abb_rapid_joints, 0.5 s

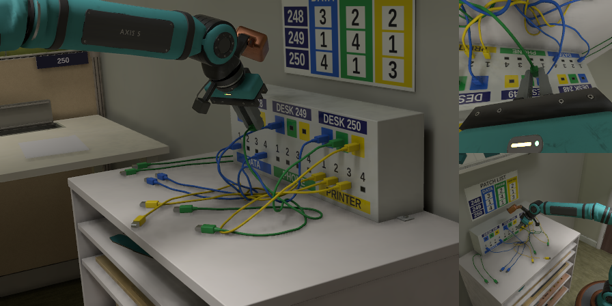R joints 2 2 99 11 44 -17, 805 0 162, 59 10 -80, -16 99 1, 14. Camera -194 -963 436, 67 70 -24, 71 -70 -6
MoveAbsJ [2.2,1.8,99.0,10.7,43.6,-16.9], vmax, fine, tool0;
g_MoveTo 13.5;

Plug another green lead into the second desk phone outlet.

MoveAbsJ [-2.5,7.0,94.7,-17.1,43.2,28.0], vmax, fine, tool0;
g_MoveTo 0.4;
